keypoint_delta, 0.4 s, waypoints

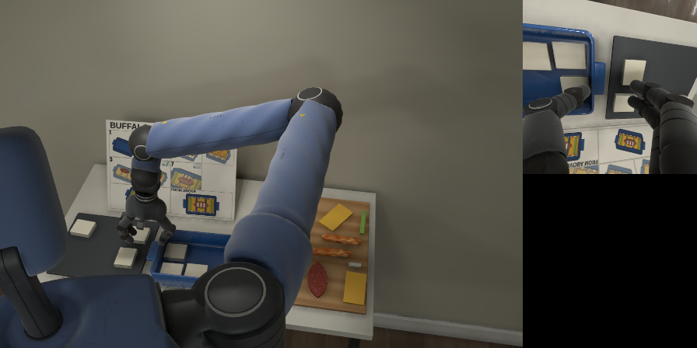R -354 1228 1003, -16 99 2, -98 -16 12, 66, tips 0 -45 177, 15 43 178, -15 43 178. Camera 1332, -1 70 72, 100 2 0

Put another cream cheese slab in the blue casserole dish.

R405521492545489496534517497t500500500i500500500m500500500
